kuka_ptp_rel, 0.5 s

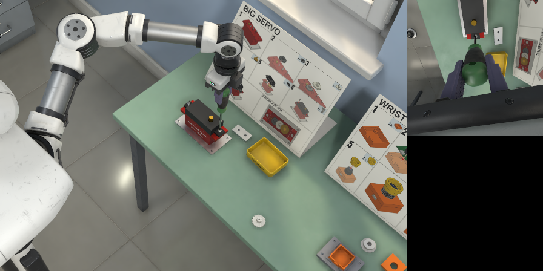R joints -33 112 93 87 69 88 -146, 785 -117 256, 1 0 -100, 100 5 1, 31. Torso joints 585. Camera 7 -647 1494, 43 33 -84, 66 -75 5

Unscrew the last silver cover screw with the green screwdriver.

PTP_REL {A1 0.37, A2 -4.65, A3 -5.31, A4 -0.68, A5 4.97, A6 4.97, A7 53.35}
GRIP(21.6)
